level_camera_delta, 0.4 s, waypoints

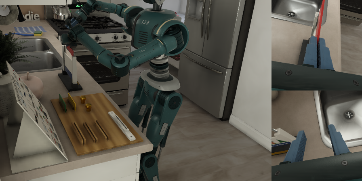R -395 420 1898, -67 66 -32, -43 0 90, 43. L -348 464 1654, -37 52 77, 90 1 43, 3. Base. Camera 696, 2 40 92, 100 -6 0

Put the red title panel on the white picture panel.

R500500500 L499526502489500494497
